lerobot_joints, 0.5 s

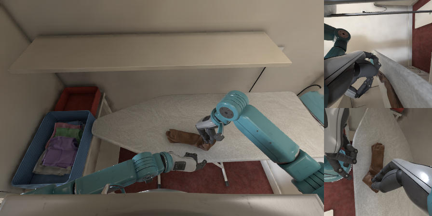R joints 22 32 -38 114 38 -98 1, 334 -191 951, -33 -34 -88, 62 62 -48, 0, tips 15 37 125, 21 51 126, 4 49 125. L joints 14 18 -69 103 19 -26 -59, 291 -113 921, 67 -37 -64, 39 91 -13, 0, tips 32 -78 94, 29 -110 121, 5 -40 64. Torso joints 456. Base. Head 0 54. Camera 101 0 1503, 58 0 -81, 0 -100 0
{"right_j1.pos": 21.7, "right_j2.pos": 32.2, "right_j3.pos": -38.0, "right_j4.pos": 114.2, "right_j5.pos": 38.4, "right_j6.pos": -98.0, "right_j7.pos": 1.2, "right_grip.pos": 0, "right_thumb_x.pos": 15.0, "right_thumb_y.pos": 37.2, "right_thumb_z.pos": 125.0, "right_index_x.pos": 21.1, "right_index_y.pos": 50.6, "right_index_z.pos": 125.6, "right_middle_x.pos": 4.2, "right_middle_y.pos": 49.5, "right_middle_z.pos": 124.7, "left_j1.pos": 14.3, "left_j2.pos": 18.4, "left_j3.pos": -69.4, "left_j4.pos": 103.4, "left_j5.pos": 19.3, "left_j6.pos": -26.0, "left_j7.pos": -58.9, "left_grip.pos": 0, "left_thumb_x.pos": 32.4, "left_thumb_y.pos": -78.3, "left_thumb_z.pos": 94.0, "left_index_x.pos": 29.0, "left_index_y.pos": -109.9, "left_index_z.pos": 121.2, "left_middle_x.pos": 5.2, "left_middle_y.pos": -40.4, "left_middle_z.pos": 64.2, "t1.pos": 456.1, "forward.pos": 0.0, "left.pos": 0.0, "turn_left.pos": 0.0, "pan.pos": -0.1, "tilt.pos": 54.4}

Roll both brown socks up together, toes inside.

{"right_j1.pos": 34.7, "right_j2.pos": 24.5, "right_j3.pos": -49.3, "right_j4.pos": 100.4, "right_j5.pos": 40.5, "right_j6.pos": -108.5, "right_j7.pos": 1.4, "right_grip.pos": 0, "right_thumb_x.pos": 18.9, "right_thumb_y.pos": 70.7, "right_thumb_z.pos": 109.1, "right_index_x.pos": 18.8, "right_index_y.pos": 28.6, "right_index_z.pos": 114.3, "right_middle_x.pos": 4.9, "right_middle_y.pos": 39.7, "right_middle_z.pos": 119.3, "left_j1.pos": 14.7, "left_j2.pos": 19.8, "left_j3.pos": -70.0, "left_j4.pos": 103.7, "left_j5.pos": 20.3, "left_j6.pos": -25.0, "left_j7.pos": -59.2, "left_grip.pos": 0, "left_thumb_x.pos": 32.4, "left_thumb_y.pos": -78.4, "left_thumb_z.pos": 94.0, "left_index_x.pos": 28.7, "left_index_y.pos": -110.1, "left_index_z.pos": 121.7, "left_middle_x.pos": 5.3, "left_middle_y.pos": -39.7, "left_middle_z.pos": 64.6, "t1.pos": 455.7, "forward.pos": 0.2, "left.pos": 0.0, "turn_left.pos": 0.0, "pan.pos": -0.1, "tilt.pos": 54.4}
